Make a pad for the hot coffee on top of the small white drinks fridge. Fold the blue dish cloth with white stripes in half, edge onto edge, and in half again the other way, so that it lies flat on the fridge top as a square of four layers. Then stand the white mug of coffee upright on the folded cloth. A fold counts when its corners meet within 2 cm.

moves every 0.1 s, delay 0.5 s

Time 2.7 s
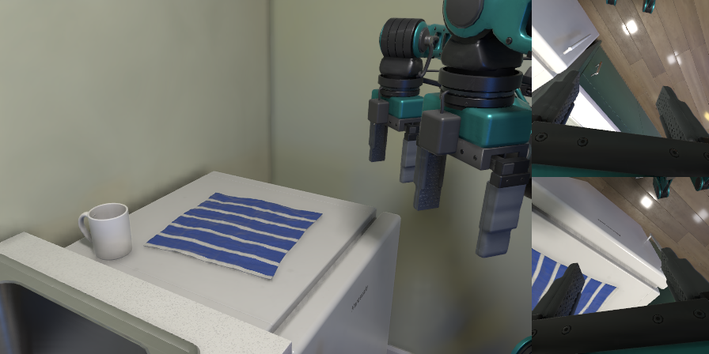C522 R553571435500600500527500404094e603527488 L547555355500600500527500404094e582514291

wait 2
R499500501499502500500
R496501503498506500500
R494502505497510501500e500509505
R492503506496514501500e499513507
R489505508494517500500e499515507
R487507509493520499500e499518508
R486508510493523499500e498521508
R484510510493525498500e496522508
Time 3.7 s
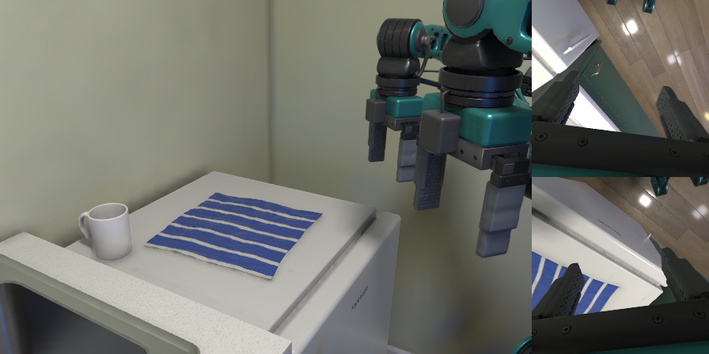C522 R552571436500600498521498402094e603528489 L547555355500600500527500404094e582514291

R482513509492527497500e494525508
R481516508492528496500e491527507
R480518507493529494500e488525505
R478521505494529492500e485525504
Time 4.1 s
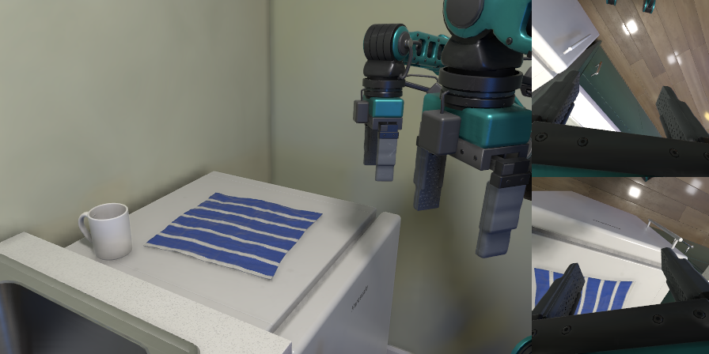C522 R547573440498599489493489401094e603535492 L547555355500600500527500404094e582514291

R477523502495529491500e482524502
R477523500496529491500e480523500
R477524497497529490500e477521498
R477524495499528490500e476517497
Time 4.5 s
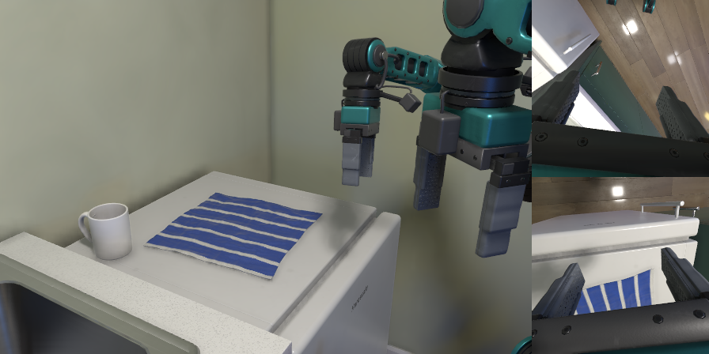C522 R539579444496597478453479414094e600546495 L547555355500600500527500404094e582514291

R478524494502527490500e475513495
R478522493504526491500
R478520493505524492500
R479518494506523493500e476503490 Le500500500
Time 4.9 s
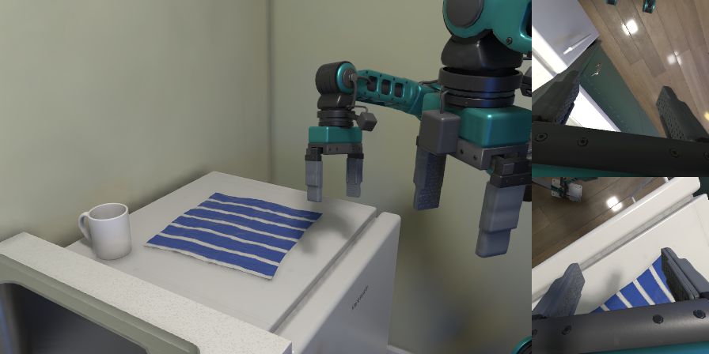C522 R529589445498596471418482446094e592556496 L547555355500600500527500404094e582514291

R481516495508522495500e479498489
R480513497510524496500e478494489 Le500499501
R482511498509521497500e482494489
R485508500508517499500e486494491
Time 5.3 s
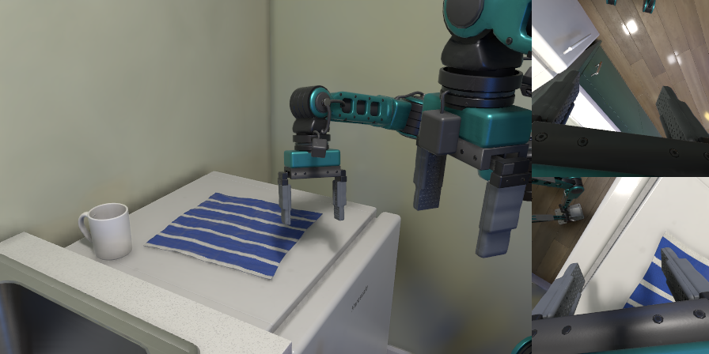C522 R519600442502597474402497482094e581563494 L547555355500600500527500404094e582514291

R487506501508515500500e487492491
R488504502507513500500
R490502503506511501500
R493501503505509501500
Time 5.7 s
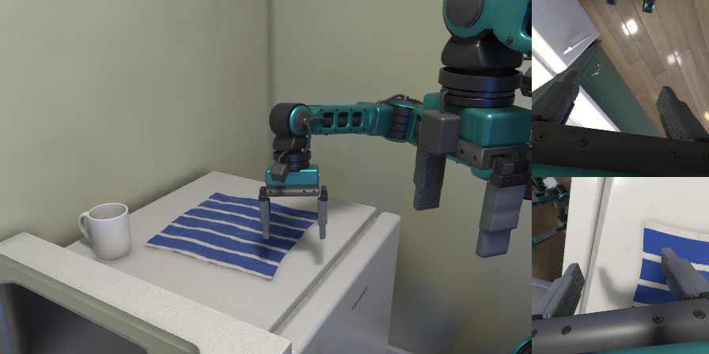C522 R510606441503599485401505516094e571563490 L547555355500600500527500404094e582514292

R495501502503506501500e497494497
R497500500502503501500
R499499500
hold
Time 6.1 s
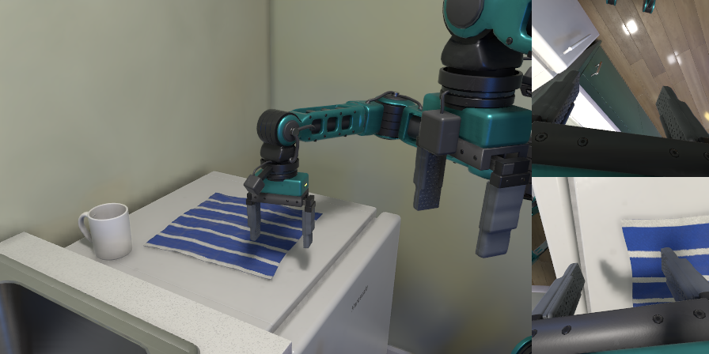C522 R504608441501600496407503538094e564560486 L547555355500600500527500404094e582514292

hold
hold
R500505500500500500488
R500509500500500500475
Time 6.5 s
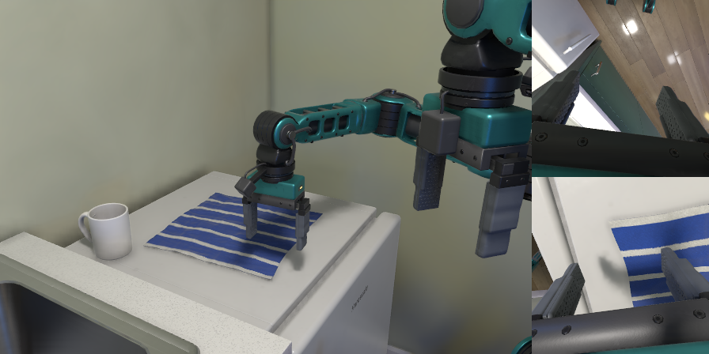C522 R502608442500600500411500545094e562558485 L547555355500600500527500404094e582514292

R500511501
R499510500500500500463
R499510500
R500511500500500500460
R500511500500500500460
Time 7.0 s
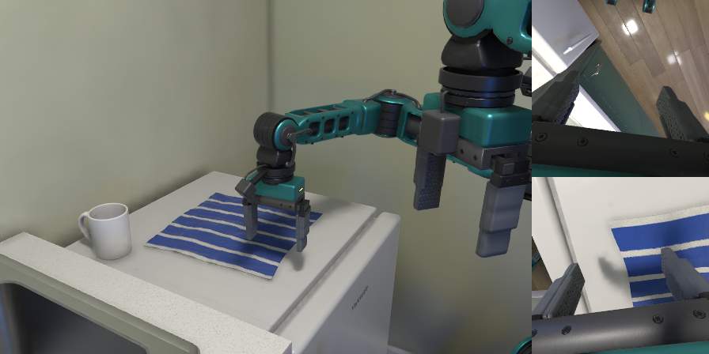C522 R502610442500600500411500545094e563559485 L547555355500600500527500404094e582514292

R500511500500500500460
R500513500
R500517500
R499517500
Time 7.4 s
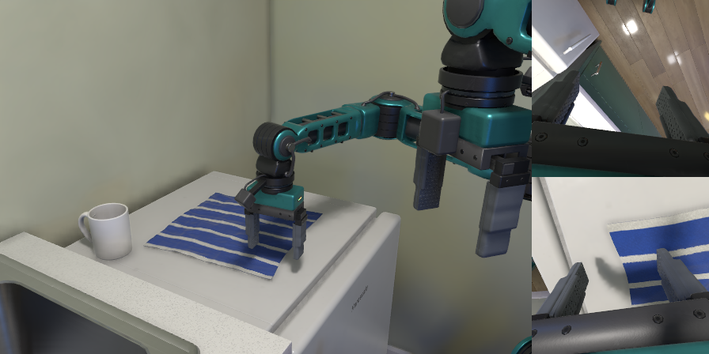C522 R502614442500600500411500545080e562560485 L547555355500600500527500404094e582514292

R500515500
R500510500
R501506501500500499489
R500506501
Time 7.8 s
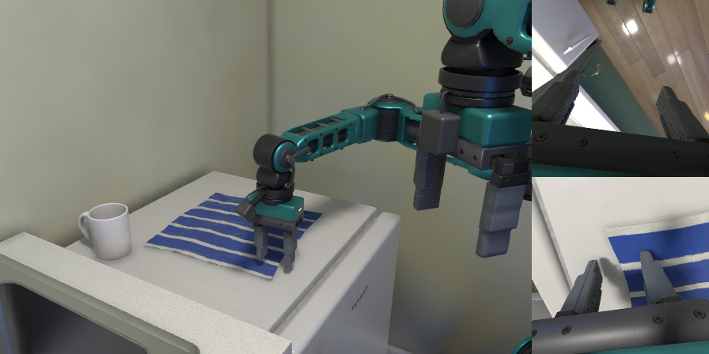C522 R502620442500600500411500545044e562561485 L547555355500600500527500404094e582514292

R499506502500500499479
R499506502
R499506502500500498492
R500506501500500498493
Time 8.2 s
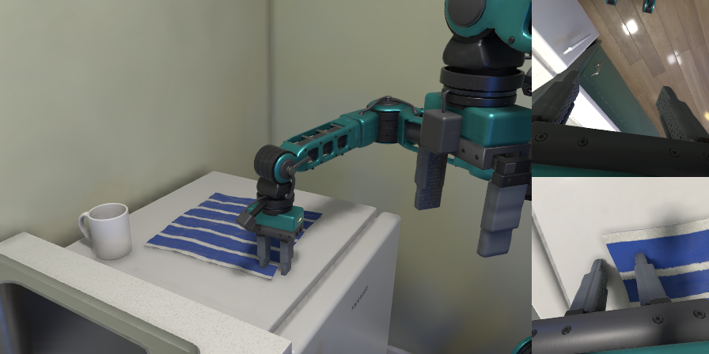C522 R502624442499600500411499545035e562562484 L547555355500600500527500404094e582514292

hold
R502506500500500499495
hold
hold
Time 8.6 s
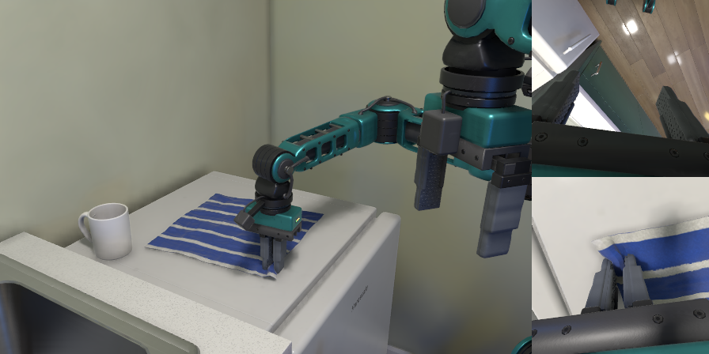C522 R501624443499600500411499545009e562562484 L547555355500600500527500404094e582514292

hold
R504500498
R508494493
R514493483
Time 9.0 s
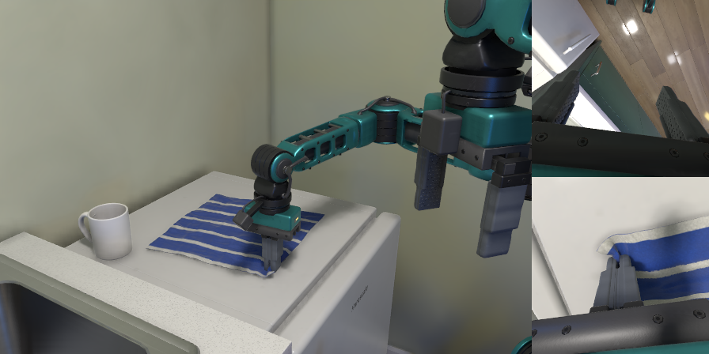C522 R501624443499600500411499545002e561562484 L547555355500600500527500404094e582514292

R519495475
R522498472
R522500473
R518500477
R514499482
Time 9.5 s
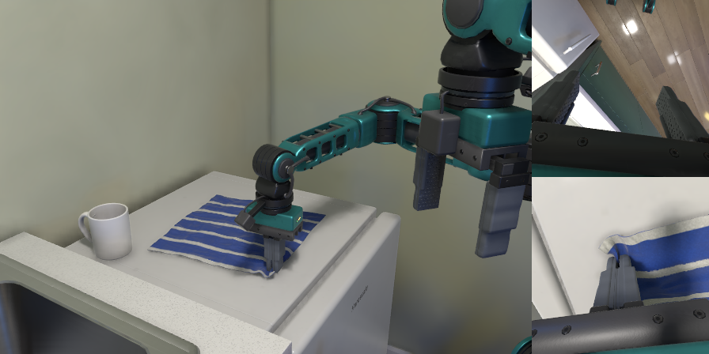C522 R502623441500600500411500545002e562562484 L547555355500600500527500404094e582514292

R507500491
R502500498
R500500500
R500500500499499500500
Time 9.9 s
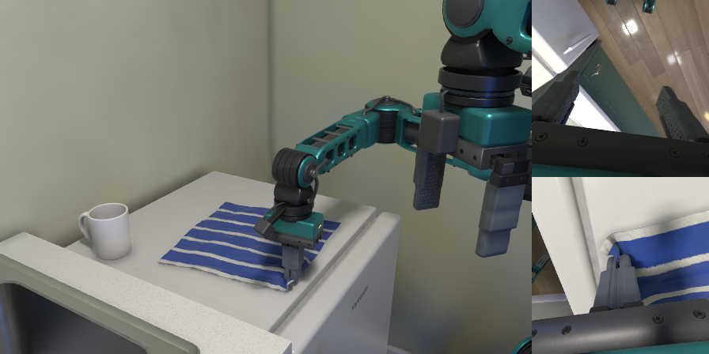C522 R511622430500600501411499545002e561561484 L547555355500600500527500404094e582514292

hold
R500500500500500500500
hold
R499499500500500499500
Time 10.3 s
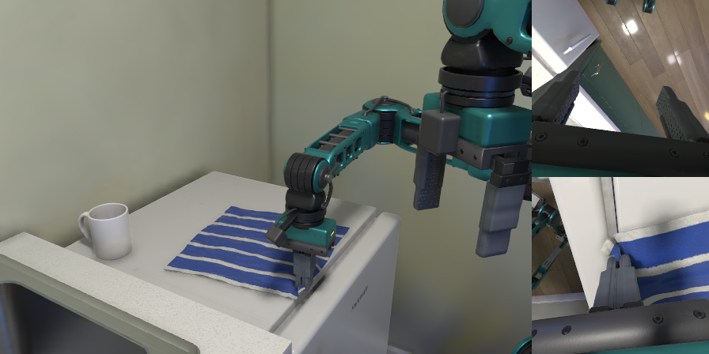C522 R515622425500600500411500545002e560561483 L547555355500600500527500404094e582514292

R496493501499498497500
R492485503497497494500e496492496
R486477506496496490500
R479471508495496488500
R473471510495497488500
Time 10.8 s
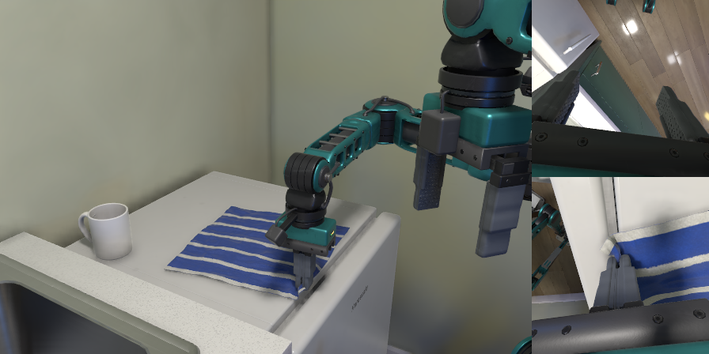C522 R515622425500600500411500545002e560561483 L547555355500600500527500404094e582514292

R468473513496498490500
R463480515
R459486516500500500500
R456492518502501505500
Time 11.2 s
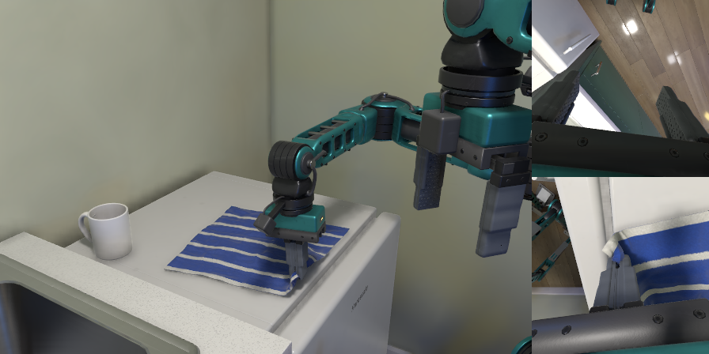C522 R511616426509600496409510541002e558559481 L547555355500600500527500404094e582514292

R454498519504501509500
R455505518505500511500
R458511517505500511500
R463518516504500509500
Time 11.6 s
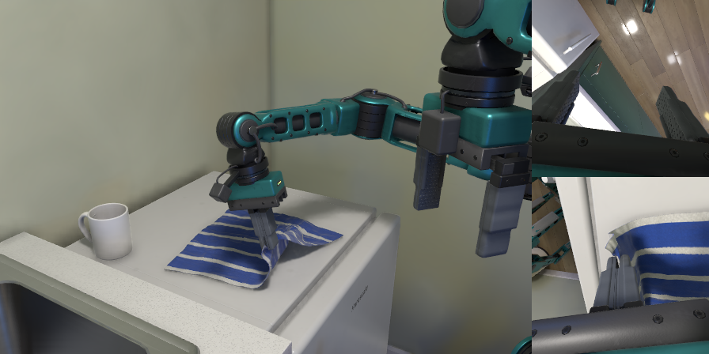C522 R497604432523597490410525537002e549556473 L547555355500600500527500404094e582514292

R467521514503500508500
R474520511503500506500
R481515508503500505500
R489509505
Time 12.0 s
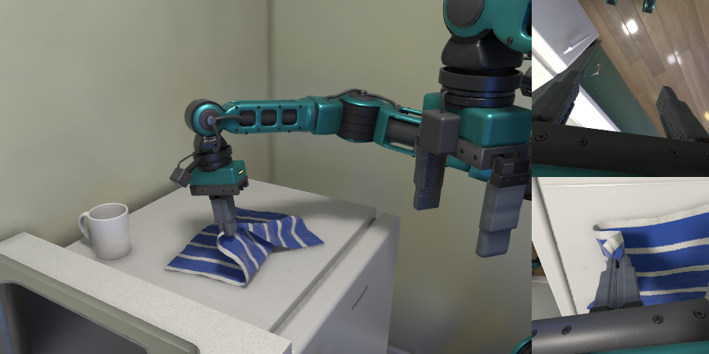C522 R478602440513599494409514538002e542554463 L547555355500600500527500404094e582514292

hold
hold
hold
R496506501500500501500
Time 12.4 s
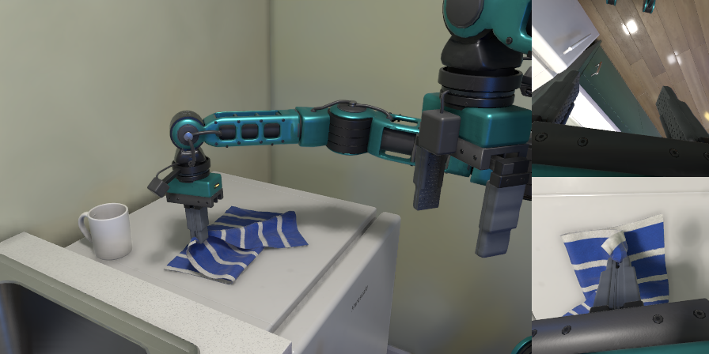C522 R465610446503600498408503538002e536558454 L547555355500600500527500404094e582514292

R493513503500500502500
R491518503500500502500
R491519503501500503500
R492517503501500503500
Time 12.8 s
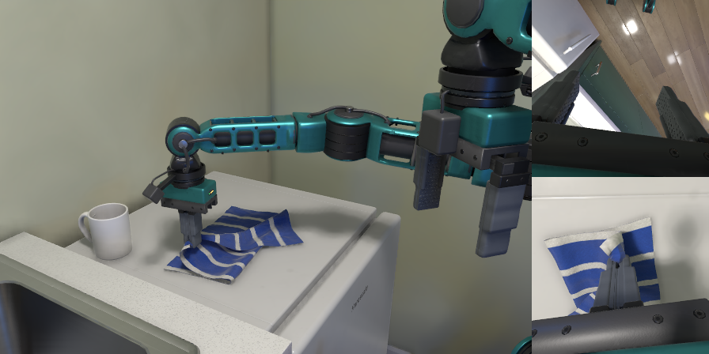C522 R462612447500600500408500538002e535559452 L547555355500600500527500404094e582514292

R493514503
R495508502500500501500
R498503501
hold
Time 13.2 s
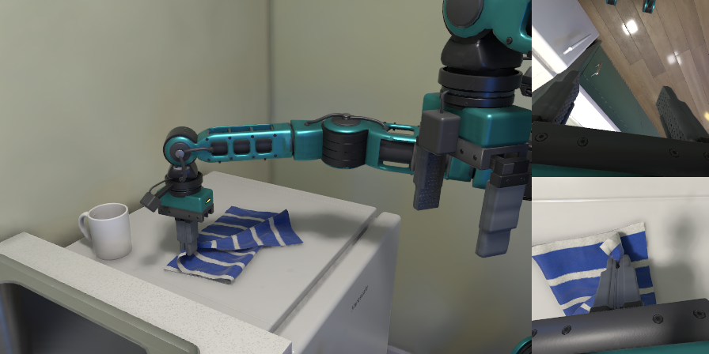C522 R459618448498600500408498538002e534561449 L547555355500600500527500404094e582514292

hold
R500500500500500500532
hold
hold
